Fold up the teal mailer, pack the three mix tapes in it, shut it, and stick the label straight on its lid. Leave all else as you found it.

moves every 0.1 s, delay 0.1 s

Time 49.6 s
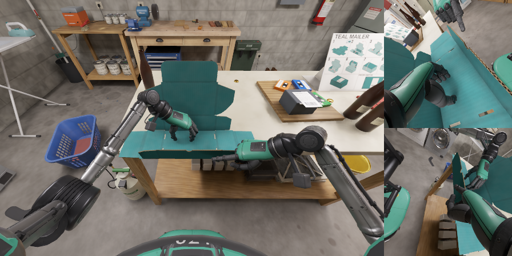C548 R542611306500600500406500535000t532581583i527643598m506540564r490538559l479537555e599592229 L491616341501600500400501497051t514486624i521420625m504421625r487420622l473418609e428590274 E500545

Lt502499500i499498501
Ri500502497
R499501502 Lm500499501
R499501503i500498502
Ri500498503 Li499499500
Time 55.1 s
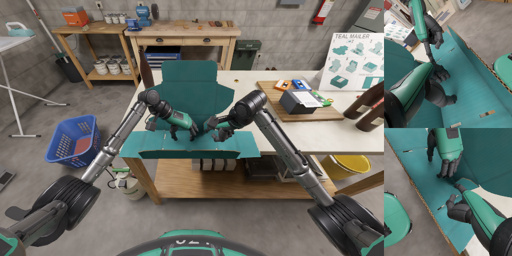C548 R529609327513595472459531586000t532581583i529641599m506540564r490538559l479537555e583592264 L491616341501600500400501497050t515486624i521421625m504420625r487420622l473418609e428590274 E500545

Ri501498503
Ri494503498 Li500499501
Ri490507492
Ri490505494 Lm500500501
Ri490504494
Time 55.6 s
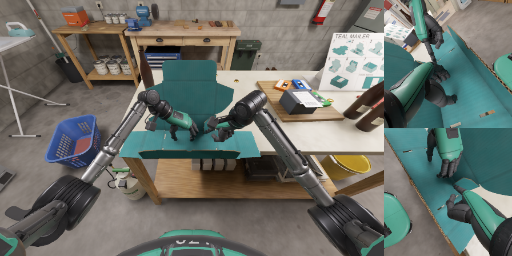C548 R529609327513595472459531586000t532581583i526642599m506540564r490538559l479537555e583592263 L491616341501600500400501497050t516486625i521421626m505420625r487420622l473418609e428590274 E500545

Ri494504494 Lm499500500
R501500500i500504495 Lt501501500
R506499497500498500500i509504495
R511497495500496500500i511504495
R515488493500496500500i511503495 Lt500501500i500499500
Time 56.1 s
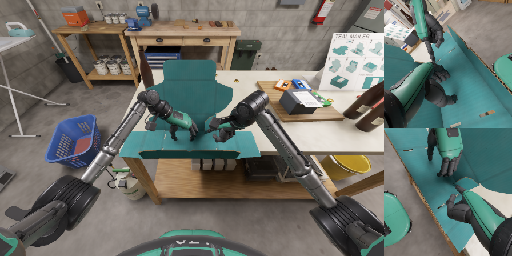C548 R531609326514595472457531585000t532581583i524644597m506540564r490538559l479537555e584592263 L491616341502600500400502497050t516486624i521421626m504421625r487420622l473418609e428590274 E500545

R515478493499497500500i511503495e514492502
R513468493i508503495e519483510
R512464494500498500500i501504494e524476514 Lt500501500i501499500
R515470491500495500500i494502498e529475506
R519481487500490501500i492500501e533477494 Lt499501500
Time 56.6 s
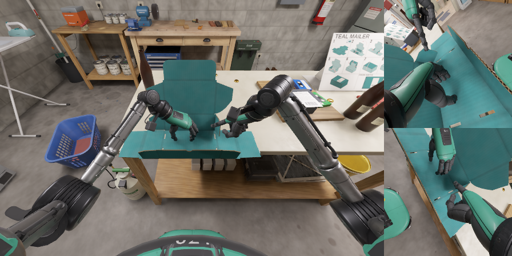C548 R538595322515595474453530583000t532581583i535647591m506540564r490538559l479537555e593586265 L491616341501600500400501497051t516486624i521421625m504421625r487420622l473418609e428590274 E500545

R524491484501485502500i494499502e540475480
R528499481502482502500i497498503e541475470
R530502480502481502500
R529503480501481503500
R527503480501481503500 Lt498500500
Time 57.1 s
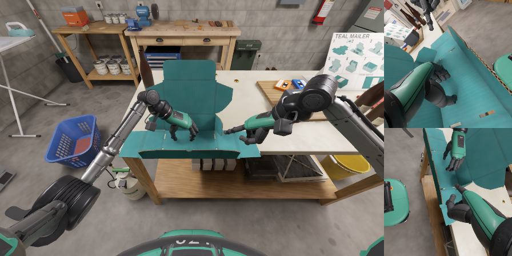C548 R551592313519596482431526567000t532581583i527646594m506540564r490538559l479537555e611574254 L491616341501600500400501497051t516486624i521421625m504421625r487420622l473418609e428590274 E500545

R525505479501481502500
R520509477501481502500e513489462
R515514476501483503500
R509522480501489502500
R504528487500496501500
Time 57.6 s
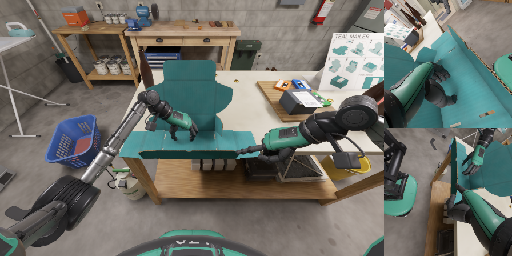C548 R561597302519598491412521542000t532581583i527646595m506540564r490538559l479537555e620567234 L491616341501600500400501497051t516486624i521421625m504420625r487420622l473418609e428590274 E500545

R499532497499502500500 Lt498500500
R496531506499506500500
R495523516500506499500 Lt497500500
R495514525500505499500
R496505532499502498500
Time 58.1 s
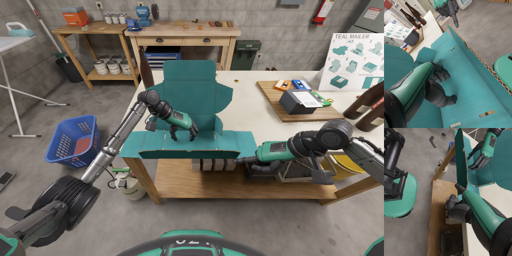C548 R560611303519598490414521546000t532581583i527646595m506540564r490538559l479537555e618571229 L491616341501600500400501496051t515486624i521421625m504420625r487420622l473418609e428590274 E500545

R495499535499499498500
R492495535500495498500i500501499
R488496533499492498500i498504494
R485496532499487497500i496504494 Li501499501
R483496530499484496500i494504494 Lm501501501
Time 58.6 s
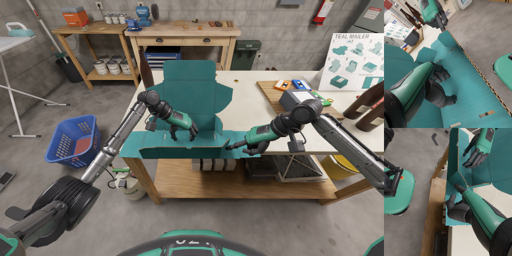C548 R556610321524596489411526536000t532581583i527645595m506540564r490538559l479537555e609577252 L491616341501600500400501496051t515486624i521421625m504420625r487420622l473418609e428590274 E500545

R482497525499482496500i495504494 Lt498499501
R481498521499481496500i497504494 Li501499500
R479497517500481495500i502504494 Li501499500
R478496514500482495500i507503495
R478496509500483495500i511503495 L498509499t500499500
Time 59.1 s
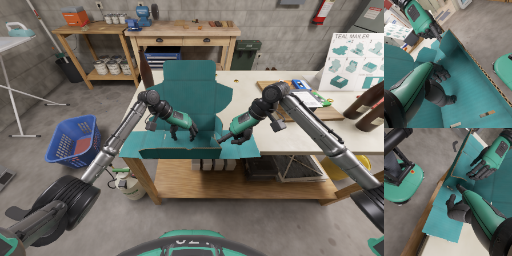C548 R547608331534594497406534508000t532581583i523647593m506540564r490538559l479537555e600578267 L491616341501600500400501497050t514486625i522421626m505421626r487420622l473418609e428590274 E500545

R480496505500484495500i511503495 Lt500499499m499500500
R484497500500488497500i509503494
R488498498500492499500i502502496
R493500498500496500500i494500501 Lt501499500
Ri489496506
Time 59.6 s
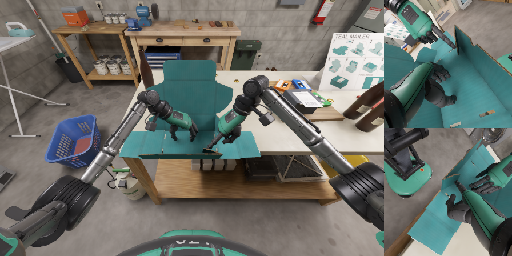C548 R540607332539592505409539488000t532581583i535650588m506540564r490538559l479537555e593577275 L491616341501600500400501497050t514486624i522420625m504420625r487420622l473418609e428590274 E500545

Ri488491512 Li500499500
R500500501500500500500i488490511 Li499500500
Ri493489510
Ri501493507 Lt502500500
Ri510500501
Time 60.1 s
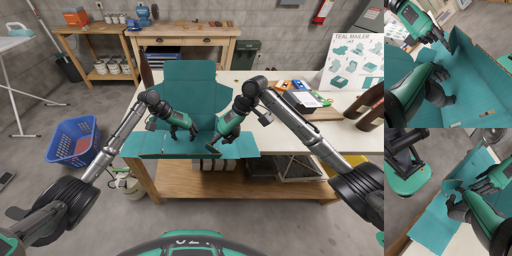C548 R539607332539592505409539488000t532581583i517636603m506540564r490538559l479537555e592577276 L491616341501600500400501497050t513486624i521420625m504421625r487420622l473418609e428590274 E500545

Ri511506495
Ri512510489 Lt503499500
Ri512509489 Lm501500500
Ri509508488
Ri501507490 Lt504499500i500501500
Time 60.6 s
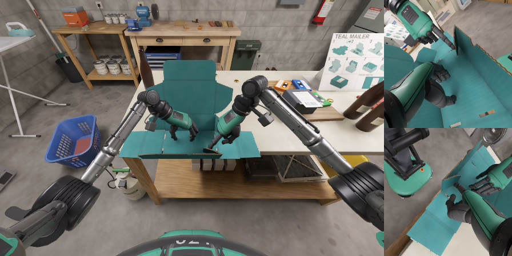C548 R539607332539592505409539488000t532581583i534646594m506540564r490538559l479537555e592577276 L491616341501600500400501497050t514486624i521420625m504421625r487420622l473418609e428590274 E500545

Ri492504494
Ri490504494
Ri489499501 Lt504499501
R501500501i489491511
R503500502500501500500i493491511
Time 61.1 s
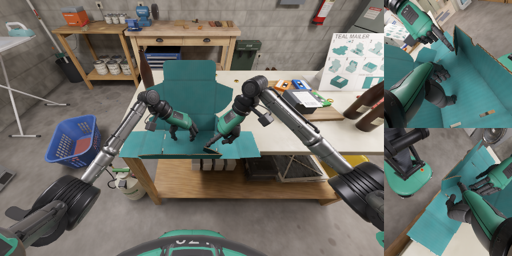C548 R539607332539592505409539488000t532581583i521648591m506540564r490538559l479537555e593577276 L491616341501600500400501497050t515486624i521420625m504421625r487420622l473418609e428590274 E500545

R508498504500504500500i501492510
R514494506500507500500i510494508
R515483508500506500500i510496506
R513471508500503500500i510501499 Li500502501m499500501
R511466505500502501500i502504495e507486507
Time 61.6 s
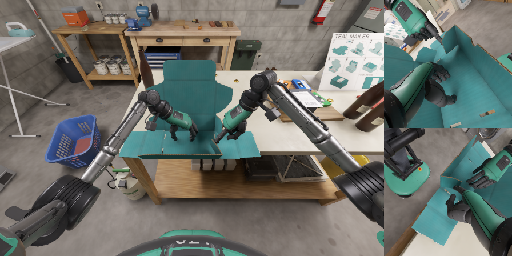C548 R545602335539592502408539495000t532581583i527638603m506540564r490538559l479537555e594576275 L491616341501600500400501497050t515486625i521420625m504421625r487420622l473418609e428590274 E500545

R511468500500503503500i499505494
R515482490500507506500i497503496
R518499479501510510500
R521511470501513513500i499501499 Lt502500500
R522513467502514514500
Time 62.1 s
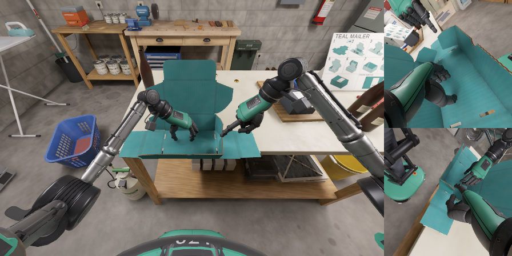C548 R552593329529596500404529506000t532581583i527643597m506540564r490538559l479537555e602572271 L491616341501600500400501497050t516485625i521421626m504421626r487420622l473418609e428590274 E500545

R521513468502514514500 Li500501500m500499500
R520513469501513513500
R519512471501512512500e518494439
R518512472501511512500e507501441
R513509479500509508500e500504456 Lt501500500i500501500
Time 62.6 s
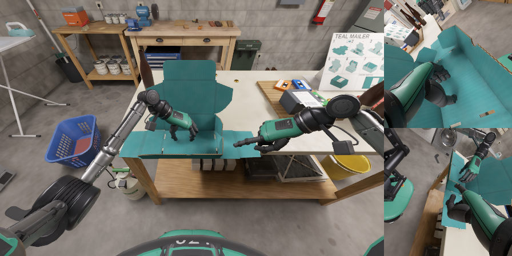C548 R561599313505600500404505529000t532581583i527644596m506540564r490538559l479537555e617571240 L491616341501600500400501497050t516486625i521421626m504421625r487420622l473418609e428590274 E500545

R507506490e499503479 Li499501499
R502502499499501500500e500500496
Lm501499500
Li500501500
R500500501500500500500 L496501498t501500500
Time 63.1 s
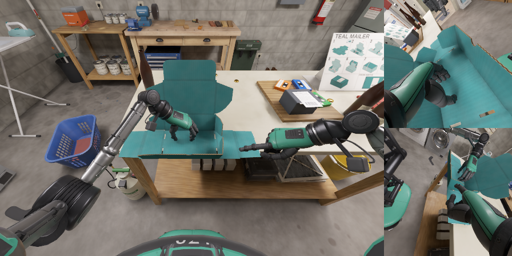C548 R564601309500600500406500534000t532581583i527644596m506540564r490538559l479537555e617572228 L491616341501600500400501497050t516486624i521421625m504421625r487420622l473418609e428590274 E500545

L492491496499499501500
L487475494500497500500
L485459492500494500500t499500500
L482452490500492500500i500499500m499501500
L481451490500491499500
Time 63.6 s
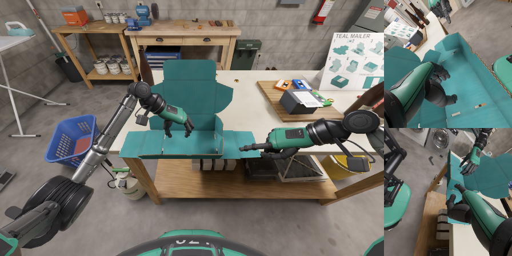C548 R564601309500600500406500534000t532581583i527644596m506540564r490538559l479537555e617572228 L486605338500600500400500491050t516486624i521422625m505420625r487420622l473418609e425589273 E500545

L472461492500491498500
L460474494500492496500e481500487
R499500500 L454486495500493495500e479503482
L457492496500494494500e481503481
L470496498500496496500
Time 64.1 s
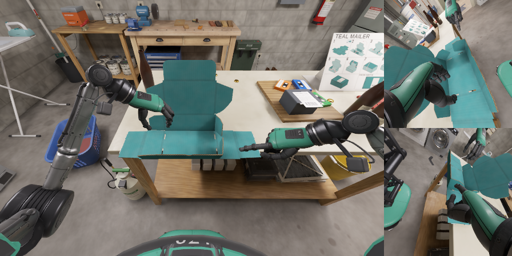C548 R564601309500600500406500534000t532581583i527644596m506540564r490538559l479537555e617572228 L468590335506600501403506477050t515486624i521421625m504421625r487420622l473418609e416588269 E500545

L486498499
hold
hold
hold
hold
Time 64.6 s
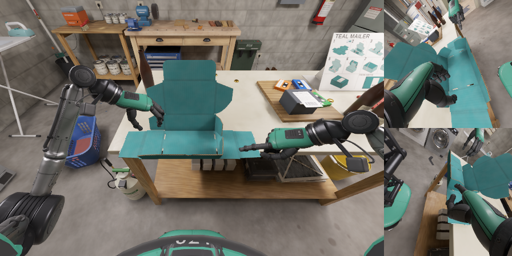C548 R564601309500600500406500534000t532581583i527644596m506540564r490538559l479537555e617572228 L463589334509600502404509474050t515486624i521421625m504421625r487420622l473418609e412589265 E500545

hold
L499500501
hold
hold
hold
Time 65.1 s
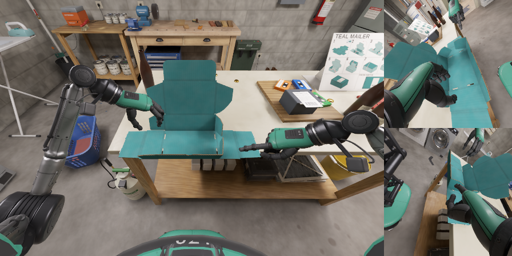C548 R564601309500600500406500534000t532581583i527644596m506540564r490538559l479537555e617572228 L463589335509600502404509474050t515486624i521421625m504421625r487420622l473418609e412588265 E500545

Lt509492500i500490500m500509500r500508500l500508500
Lt514485501i500495501m499507502r498507502l499513501
Lt514474496i501485499m500514496r499514497l499513500
Lt509467488i502485498m501514495r500514496l500513499
Lt504467485i502485498m502513495r501514496l501512498
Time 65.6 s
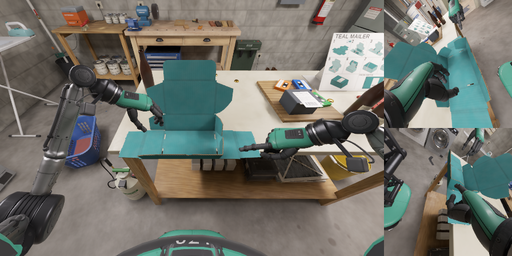C548 R564601309500600500406500534000t532581583i527644596m506540564r490538559l479537555e617572228 L462589335509600502404509474030t530466623i521409625m503433624r486432621l471431609e412588265 E500545

Lt502471481i502486497m501513494r501513495l503512497
Lt500475478i502486495m501512493r502512494l504511497
Lt500479480i501486495m500512493r502512493l504510496
Lt499485485i501486494m500511492r502511493l504510495
Li501487493m500510491r501511492l504510494
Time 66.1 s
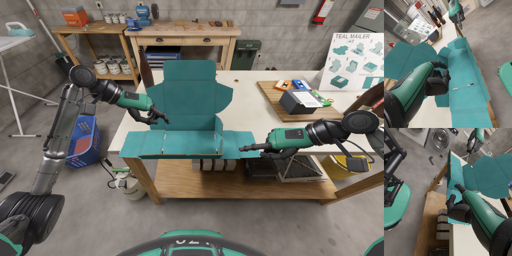C548 R564601309500600500406500534000t532581583i527644596m506540564r490538559l479537555e617573228 L462589335509600502404509474000t532422594i524385619m505453614r489453612l476450604e412588265 E500545

Lt500497497i501488492m500510490r501510492l504509494
Lt499500498i501489492m500509490r501509491l503509494
Rt498484521i498483516m500498517r500496515l501497512 Lt503500498i501489491m500508490r501509491l504508493
Rt489439541i494446529m499523554r498517552l499506540 Li501490491m500507490r501508490l507507493
Rt487434538i495455525m499543557r497551560l495532553 Lt504500499i501491491m500506489r501507490l509506492
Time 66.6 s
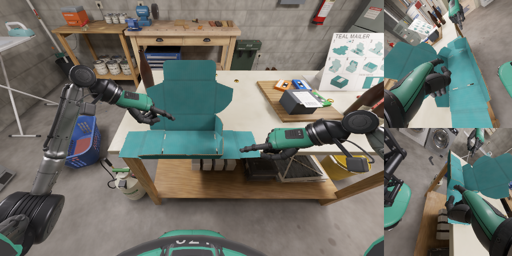C548 R564601309500600500406500534000t532573595i526634607m506538574r490534568l479534562e617573228 L462589335509600502404509474000t534416587i526366606m505468598r491468598l478465594e412588265 E500545

Rt488438519i497476510m499550539r497559541l493562536 Lt497501501i501493492m500504491r501506490l507506491
Rt491463504i499500502m499538511r499546512l495557509 Lm500502493r501505490l505505492
Rt495473498i499508499m500528502r500524501l496535493 Lm500500495r500503492l505502494
Rt497484498m500518500r500516500l500514494 Lm500499495r500501493l505501495
Rt499490497i500503499m500511499l500507496 Lm501499496r500500495l504500495
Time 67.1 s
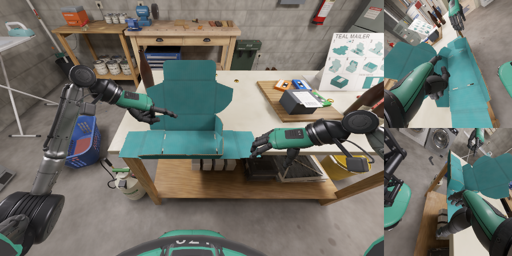C548 R564601309500600500406500534091t516495625i521603625m504599626r487600622l472600604e617573228 L462589335509600502404509474000t532417587i527357597m505473585r492476583l482472585e412588265 E500545

Lm501499496r500500495
Rt500499500i500498501m500500499l500501500 Lm500499496r499499496l503500496
R500495500t500505501i500489501m500493500r500494499l500496502 L488504502500501501500m500499496r499499496l503500496
R500487499t500511501i500484501m500488500r500488499l500492505 L468512505499502504500m500498496r499499496l503500496
R493483500500499500500t500515501m500487500 L452517508499503505500m500498496r500498496l502500496
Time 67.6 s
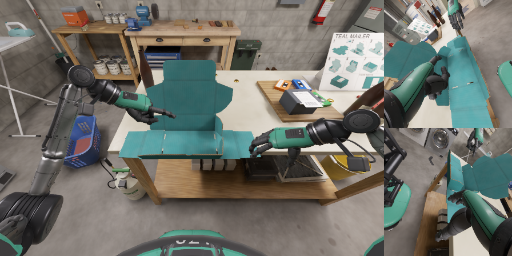C548 R564600309500600500406500534093t515491624i521597625m504601625r487602622l472602604e617572228 L459590335508600501403508475000t532417587i527357597m506471578r492475575l482473579e411588265 E500545

R483484502500497500500t500513500i500489500m500487500r500489500 L447519509499503505500m500498496r500498497l502500496
R470489509500496500500t500513500i500489500m500488500r500487500l501494503 L448519508499503505500m500498496r499498497l502500496e475484494
R460495518500494500500t500511500i500495500m500489500r500487500l501492503 L449519508499503506500m500498497r499498497l502500496e475483495
R453498525500493500500t500506500i500496500m500495500r500495500l500492502e482514552 L450518508499503506500m500498497r499498497l502499496
R450499527500492501500t500499500i500499500m500500501r500496500l500492501 L454517508499502505500m500497497r499498497l502499496
